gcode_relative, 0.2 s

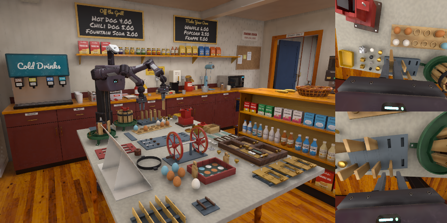R 359 115 154, 0 0 -100, -38 -92 0, 29. L 597 178 269, 0 0 -100, -38 -92 0, 10. Base. Camera 1720 -1645 621, -49 84 -22, 86 51 -1

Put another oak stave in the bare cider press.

T1 G91 G1 X1.1 Y-0.8 Z-18.7 A-0.1 B0.1 C0.6 S28.8
T2 G91 G1 X0.0 Y0.0 Z0.0 A0.0 B0.0 C0.0 S0.0
